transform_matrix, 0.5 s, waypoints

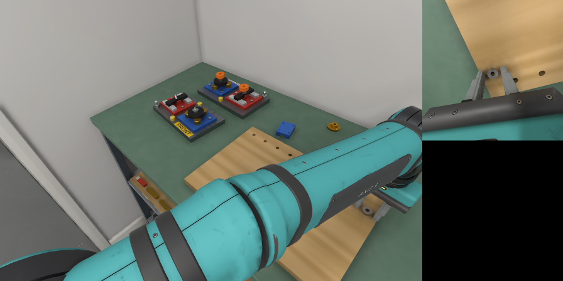R 796 -60 32, 0 0 -100, -5 100 0, 33. Camera 359 -126 560, 38 63 -68, 81 -58 -8
matrix: -0.999 -0.053 0.000 0.796 -0.053 0.999 0.003 -0.060 -0.001 0.003 -1.000 0.032; gripper: 0.033

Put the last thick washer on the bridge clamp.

matrix: -0.999 -0.053 -0.001 0.796 -0.053 0.999 0.003 -0.056 0.001 0.003 -1.000 0.044; gripper: 0.000
